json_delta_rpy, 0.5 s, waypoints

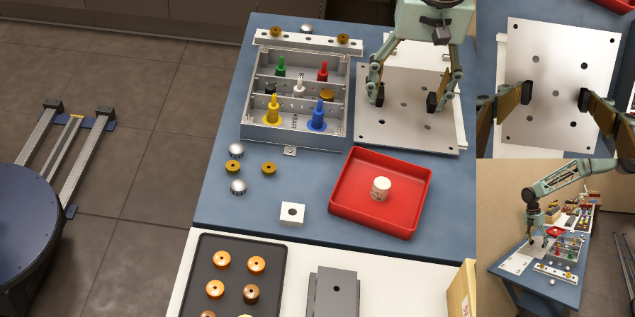R 1121 92 31, 0 0 -100, -100 0 0, 117. Camera 916 -806 782, -10 66 -74, 99 17 1

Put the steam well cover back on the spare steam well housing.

{"arm": {"position": {"x": -16.2, "y": -1.8, "z": 53.7}, "rotation": {"roll": 0.0, "pitch": 0.2, "yaw": -0.1}, "grip": 0.61}}
